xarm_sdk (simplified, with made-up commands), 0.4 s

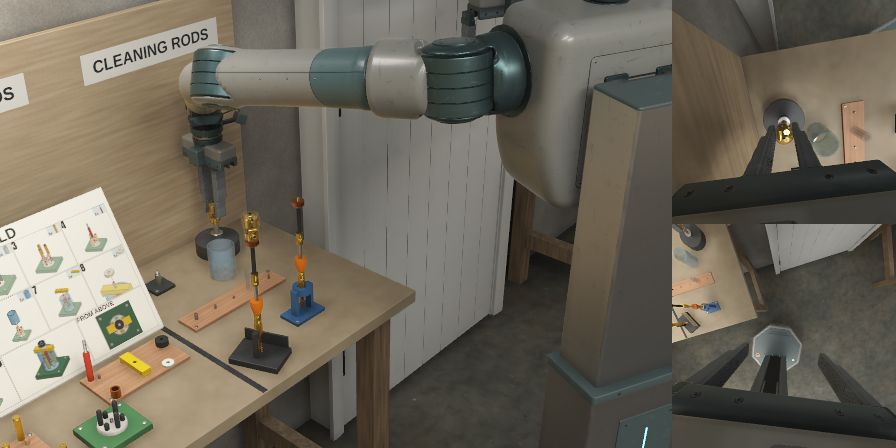R 361 -28 456, 0 0 -100, 0 -100 0, 128. L 711 457 109, 0 0 -100, -92 -40 0, 30. Base. Camera -1003 885 1032, 81 -34 -48, -40 -92 -2
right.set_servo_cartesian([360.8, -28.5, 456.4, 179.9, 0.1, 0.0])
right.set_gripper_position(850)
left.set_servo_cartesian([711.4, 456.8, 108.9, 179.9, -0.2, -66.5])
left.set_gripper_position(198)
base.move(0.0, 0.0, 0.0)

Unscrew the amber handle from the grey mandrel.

right.set_servo_cartesian([361.5, -28.0, 456.4, 179.9, 0.1, 0.0])
left.set_servo_cartesian([711.9, 457.5, 105.3, 179.8, -0.1, -6.5])
left.set_gripper_position(3)
base.move(0.0, -0.1, 0.0)
